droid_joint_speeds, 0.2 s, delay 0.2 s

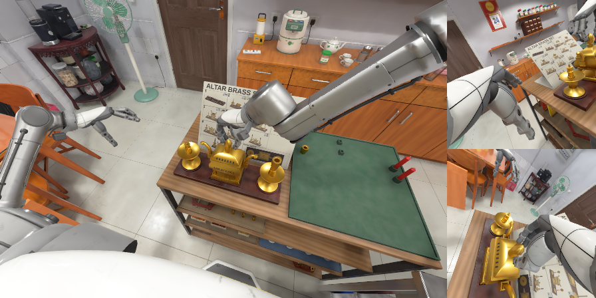R joints 116 29 -124 118 27 -20 100, 503 123 213, 1 -2 -100, 45 89 -1, 31, tips 15 27 134, 26 74 135, 7 74 135, -11 43 71. L joints -14 48 34 115 93 -68 -20, 467 523 177, 25 -38 -89, -88 30 -38, 104, tips 9 10 133, 25 -112 135, 6 -113 135, -11 -113 131. Torso joints 799. Base. Camera 127 25 652, 60 19 -78, 30 -95 0

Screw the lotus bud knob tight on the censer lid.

[-0.08, -0.34, -0.15, -1.07, -0.83, 2.00, -0.78, 0.70, 0.000, 0.000, 0.000, 0.000, 0.000, 0.000, 0.000, 0.000, 0.000, 0.000, 0.000, 0.000, 0.00, 0.00, -0.01, 0.00, -0.01, 0.00, 0.00, 0.00, 0.000, 0.000, 0.000, 0.000, 0.000, 0.000, 0.000, 0.000, 0.000, 0.000, 0.000, 0.000, 0.003, 0.000, 0.000, 0.00]
